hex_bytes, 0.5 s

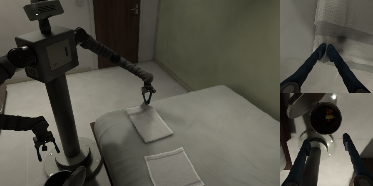R -512 1016 762, 0 100 0, -80 0 -60, 90. L 114 1077 1393, 5 99 -11, -89 -1 -46, 3. Camera 1717, 3 57 82, 100 -4 0

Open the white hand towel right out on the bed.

80080080080080080046E9259244F8800800800FFF
